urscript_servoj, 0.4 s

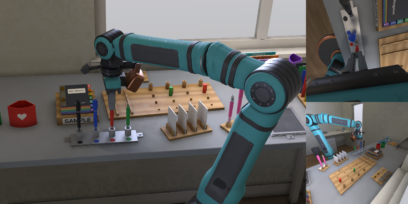R joints -63 -21 121 0 80 132, 232 339 135, 0 0 -100, 93 37 0, 10. Camera -1189 -23 1047, 84 13 -52, 17 -98 3
servoj([-1.1030, -0.3635, 2.1134, 0.0006, 1.3919, 2.2982])
rq_move(231)

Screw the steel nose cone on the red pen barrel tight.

servoj([-1.1006, -0.3622, 2.1124, 0.0037, 1.3941, 2.9274])
rq_move(196)
